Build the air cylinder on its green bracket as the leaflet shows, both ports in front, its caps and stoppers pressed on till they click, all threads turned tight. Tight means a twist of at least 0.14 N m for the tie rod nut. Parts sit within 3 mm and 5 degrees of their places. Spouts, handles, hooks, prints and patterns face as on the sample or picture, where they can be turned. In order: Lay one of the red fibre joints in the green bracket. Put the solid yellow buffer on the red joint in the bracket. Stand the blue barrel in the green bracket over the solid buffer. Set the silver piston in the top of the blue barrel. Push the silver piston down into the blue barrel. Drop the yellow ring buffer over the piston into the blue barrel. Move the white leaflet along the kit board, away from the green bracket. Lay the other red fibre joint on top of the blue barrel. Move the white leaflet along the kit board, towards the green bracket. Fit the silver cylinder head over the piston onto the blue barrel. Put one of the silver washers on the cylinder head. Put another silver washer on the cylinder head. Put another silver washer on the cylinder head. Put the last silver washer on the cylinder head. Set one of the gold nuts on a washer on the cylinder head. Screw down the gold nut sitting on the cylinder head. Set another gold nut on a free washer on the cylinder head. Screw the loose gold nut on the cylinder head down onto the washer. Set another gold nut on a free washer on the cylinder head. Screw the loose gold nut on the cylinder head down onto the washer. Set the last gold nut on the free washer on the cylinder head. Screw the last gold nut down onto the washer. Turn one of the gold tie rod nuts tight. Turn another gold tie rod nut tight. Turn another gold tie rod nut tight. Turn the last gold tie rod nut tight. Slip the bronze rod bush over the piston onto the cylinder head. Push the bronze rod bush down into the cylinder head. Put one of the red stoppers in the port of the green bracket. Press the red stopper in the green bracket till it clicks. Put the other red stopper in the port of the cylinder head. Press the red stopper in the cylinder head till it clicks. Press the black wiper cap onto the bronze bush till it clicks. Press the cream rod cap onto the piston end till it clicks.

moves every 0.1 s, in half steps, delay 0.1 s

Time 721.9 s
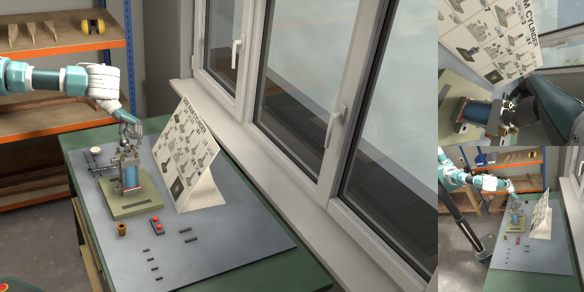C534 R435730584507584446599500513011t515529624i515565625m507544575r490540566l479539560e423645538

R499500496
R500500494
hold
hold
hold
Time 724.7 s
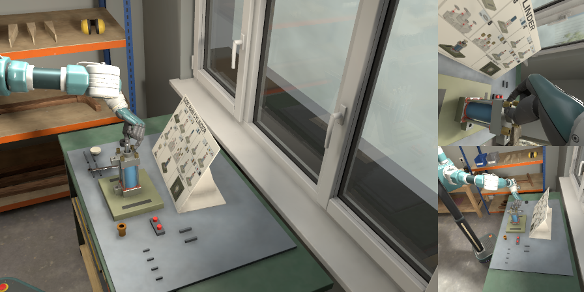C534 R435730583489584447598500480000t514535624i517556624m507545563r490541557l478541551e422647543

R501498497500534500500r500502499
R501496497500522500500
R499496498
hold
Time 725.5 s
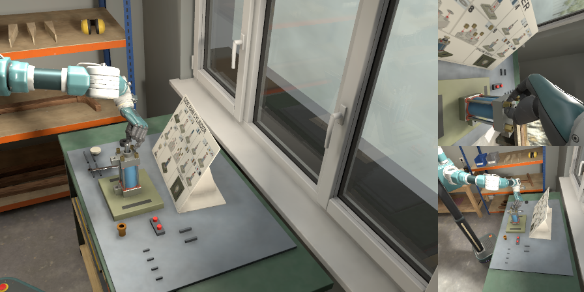C534 R435730583476584451590499456000t513535624i517556624m507545563r490543556l478541551e421649546

R501498497500534500500
R502496495500534500500
R502496495500532500500
R501498497500520500500
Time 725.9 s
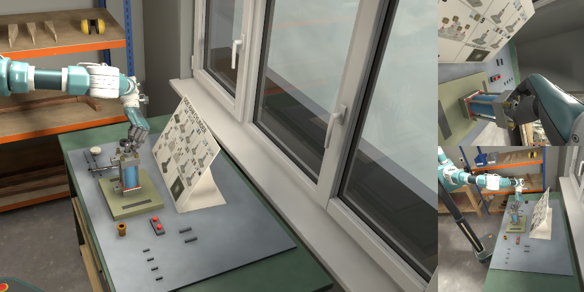C534 R435730583465584458577500436001t514535624i516555624m507545562r490543556l478541551e421649547

hold
hold
R501496496500516500500
R501498496500532500500
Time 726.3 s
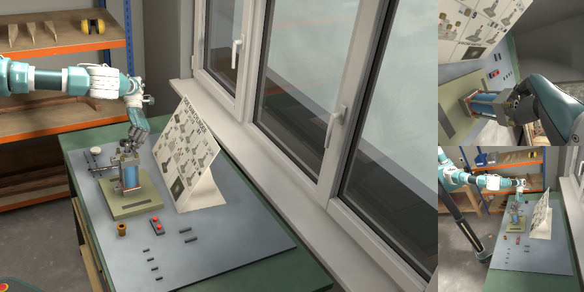C534 R435730583462584460572500431001t513535624i516555624m507545562r490543556l478541551e421650548

R502498495499540498500
R501496496502538499500t511543475i508465478
R501496496500526500500
hold
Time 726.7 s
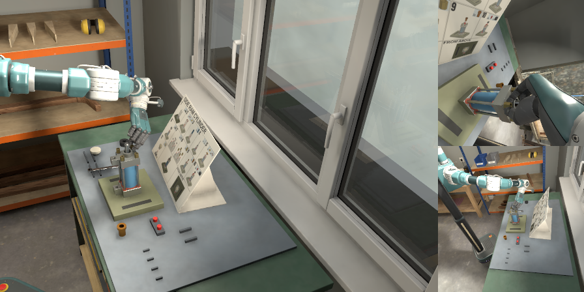C534 R435730583454584471552500415001t512534624i516555624m507545562r490543556l478541551e420652548

hold
R497498499
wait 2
Rt513543475i508466479
R497498499
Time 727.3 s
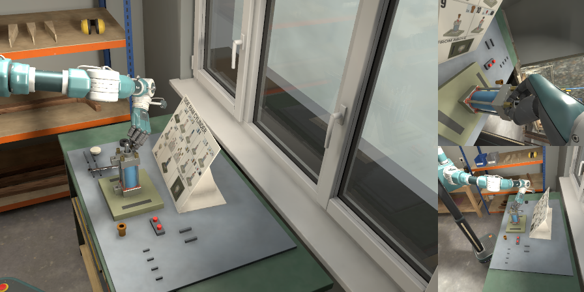C534 R435730583453584472551499414001t512535624i516555624m507545562r490543556l478541551e420652548

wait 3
Rt513541477i507468481
Rt507522492i503483493
R499496498502500499500t499500500i500499500
Rt500499500i500501500
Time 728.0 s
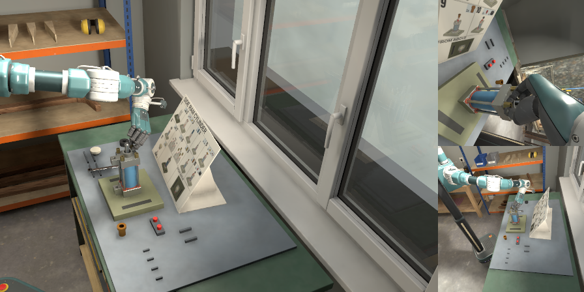C534 R435730583453584472551500414002t512533624i516556625m507545562r490543556l478541551e420652548

R497498497500498500500t501499500i500502500
Rt501500499
R497498499500498500500t501498499i500503500
R497498499500494500500t502495499i499507500m500500502r500499502l501498502
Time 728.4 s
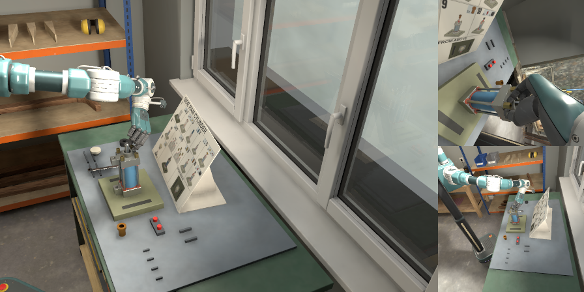C534 R435730582454584471552500415006t512530624i516558625m507545562r490543556l478541551e420652548

R496498499500488500500t503496500m500499507r500498506l500498505
R494498502500480500500t502499501i499504501m500499505r500499504l500498505
R494498502500472500500m499499507r500497504
R494498502500464500500t500502500m499500505r500498504
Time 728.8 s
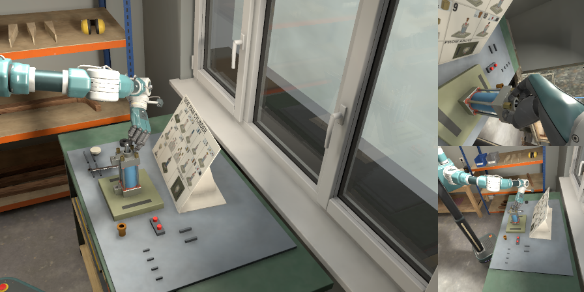C534 R435730583458584465563500422012t515527625i515565626m507544569r490541561l478539556e421651548

R494498502500462500500m500500505l501500502
R492498503500462500500
R492498503500462500500m500500502r500500502
R494498502502460499500r500501501l500500502
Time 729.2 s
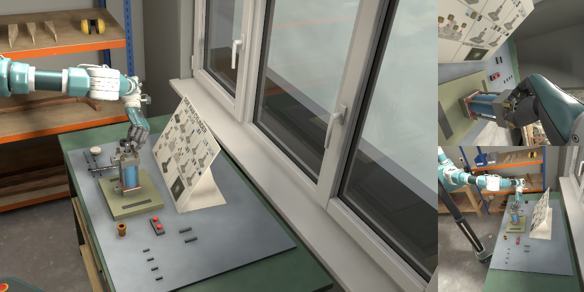C534 R435730583469584455582500443010t515529624i515564626m506544574r490539565l479539558e421650547

R494498500502460499500r500501501
R494498500500462500500e504488492
R492498501500462500500
R492498503500462500500
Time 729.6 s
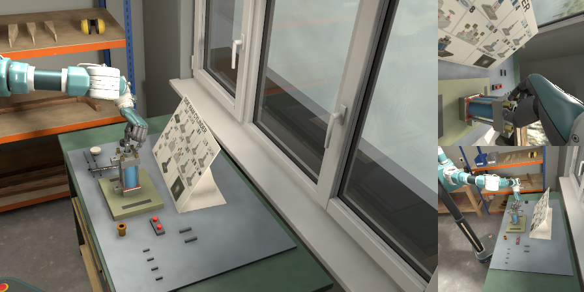C534 R435730583483584448595500468010t515529624i515564626m506544574r490540566l479539559e422647544

R494498500500462500500
R494498500500462500500
R492498501500462500500
R491498499500462500500
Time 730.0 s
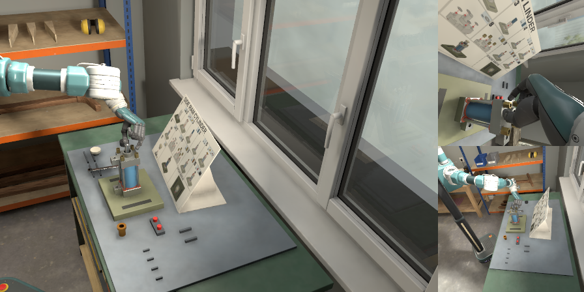C534 R435730583498584445600500496010t515529624i515564626m506544574r490540566l479539559e423646540

R491498499502462499500
R493500498502464499500e504490480
R494500500500468500500
R496498499500476500500
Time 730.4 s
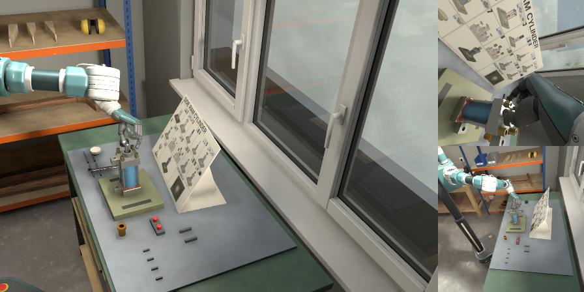C534 R434730584512584447598500522010t515529624i515564626m506544574r490540566l479539559e424644536

R496498499500484500500
R497498499500492500500
hold
hold
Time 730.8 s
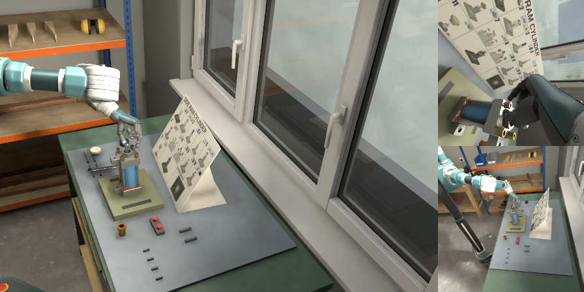C534 R435730584516584448596500529010t515529624i515564626m506544574r490540566l479539559e424644535

hold
R499500496
R500500494
hold
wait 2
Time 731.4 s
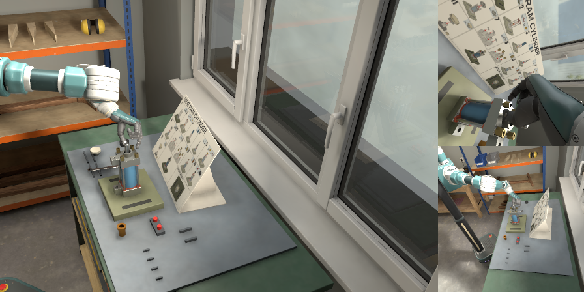C534 R435730583516584448596500529010t515529624i515564626m506544574r490540566l479539559e424644534

Rt500502500i500497500
Rt500504500i500494500
Rt500504500
Rt500504500i501494500
Rt500504500i501494500
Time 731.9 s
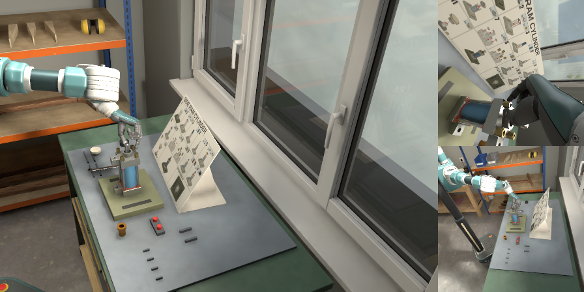C534 R435730583516584448596500529004t515532624i516559626m506544574r490540566l479539559e424644534

Rt500501500i500498499
Rt502516494i503483492m500500498r500500499l500500499
Rt504531485i506469482m500500497r500500497l501500497
Rt506541477i509461474m500500497
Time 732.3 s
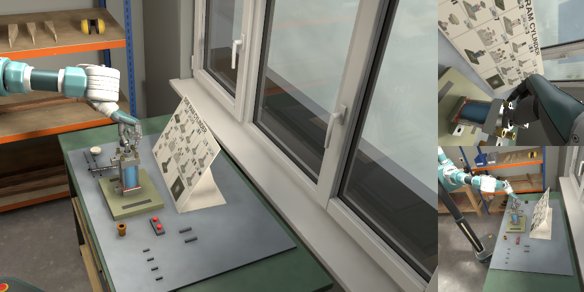C534 R435730583516584448596500529001t515534624i516557625m506544573r490540565l478539559e424644534

Rt505540478i508462475m500500497r500500497l501501497
Ri508462475m500500497r500500497l501501498
Rm500500497l500500498
Rm500500497r500500497l500500498
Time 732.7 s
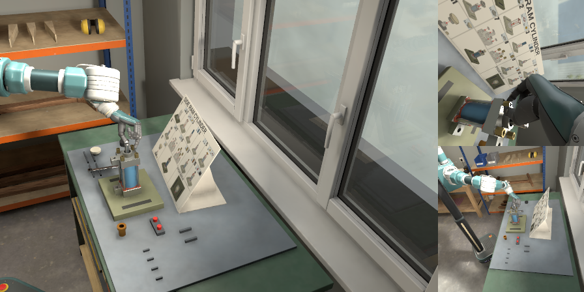C534 R435730583516584448596500529000t515535624i516556625m506544569r490540561l479540555e424644534

hold
R498498501500510500500m500500497r500501497l500501498
R500498500500522500500
R500498500500528500500t506539478m500500497l500501498
R500498500500530500500m500500497r499501499
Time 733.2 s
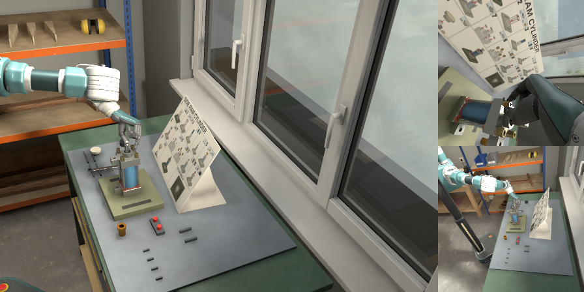C534 R435730583510584447598500519000t514535624i516556625m506544565r490541558l479540552e423645537

R500498500500530500500
R500496500500530500500
R499496498500528500500i508462476m500501499r500501499l500501499
R499496498500526500500
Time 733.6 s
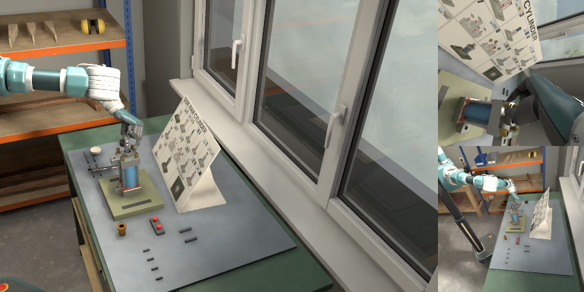C534 R435730583499584446600500498000t512535624i517555625m506544563r490542557l478541551e423647540

R499496498500518500500t510540477i508463476r500501499e498496513
R497496499
hold
hold
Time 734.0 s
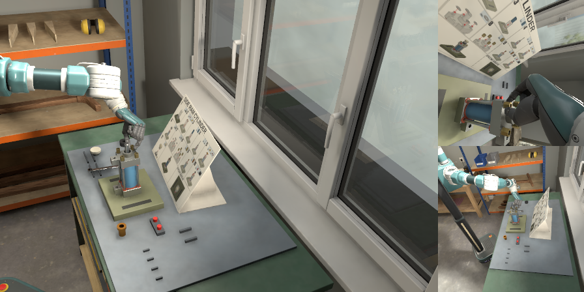C534 R435730583494584446599500488001t512535624i517555625m506545562r490543556l478542550e423646542

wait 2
R497496499
hold
Rt511540477i508464477r500501500
hold
R497494499
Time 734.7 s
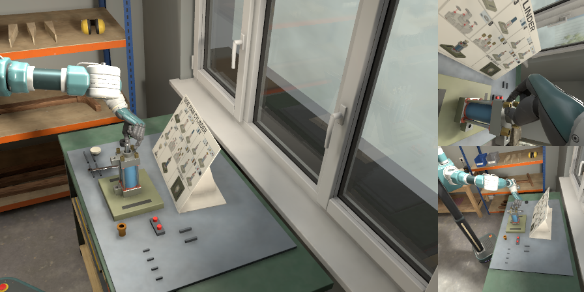C534 R435730583494584446599500488001t513535624i517555624m506545562r490543556l478542550e423646542

hold
R497496499500504500500
R497496499500510500500t511541476
R499496498500516500500
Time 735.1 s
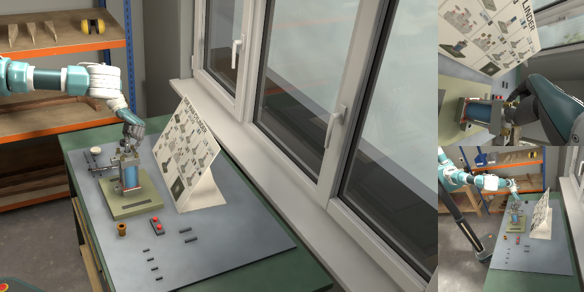C534 R435730583492584446599500485001t513534624i517555624m506545562r490543556l478542550e423646542

R499496498500518500500
R499496498500514500500
hold
Rt513541476i508465478
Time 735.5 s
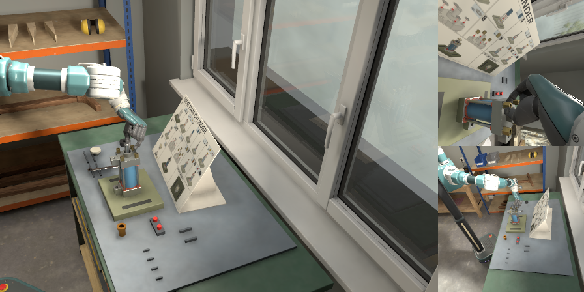C534 R435730583488584447597500477001t512534624i517555624m506545562r490543556l478542550e422647543

R497494499500502500500
hold
R497496499500506500500
R498496501500514500500
R501496508502514499500t510540476i508468480
